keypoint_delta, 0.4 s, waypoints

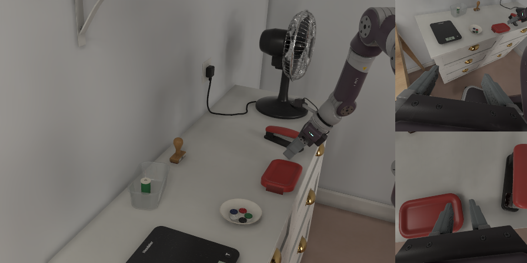R 315 684 1239, -53 83 17, 40 6 91, 36. L 329 507 514, -43 63 64, 84 3 54, 94. Camera 733, 2 45 89, 100 -4 0

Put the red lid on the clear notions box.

R491519495501499499500499500 L500500500500500500500500500
